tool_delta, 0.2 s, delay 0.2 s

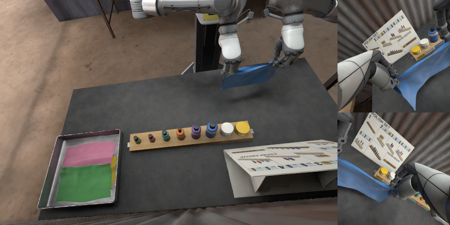R 187 539 485, -1 100 -2, 7 -2 -100, 0, tips 17 42 134, 25 57 135, 6 59 136, -11 51 132. L 378 540 500, 0 100 -2, -7 2 100, 0, tips 16 -34 134, 24 -49 134, 8 -52 136, -11 -51 132. Base. Camera 759, -11 86 49, 99 12 0

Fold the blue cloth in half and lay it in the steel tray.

R498500500500500500500t502517494i498491497m500493497r500500500 L500500500500500500500t502482494i498507497m499505497r500500500 B520393500
